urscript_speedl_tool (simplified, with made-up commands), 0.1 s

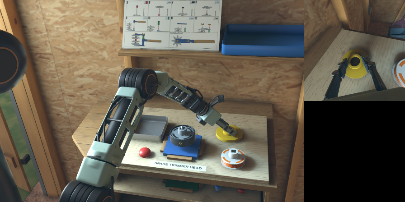R 256 884 1181, 62 74 25, 37 0 -93, 51. Camera 940, -4 52 85, 100 8 0

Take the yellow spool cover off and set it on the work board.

speedl(in_tool([0.000, 0.000, 0.000, 0.00, 0.00, 0.00]), a=5)
rq_move(129)
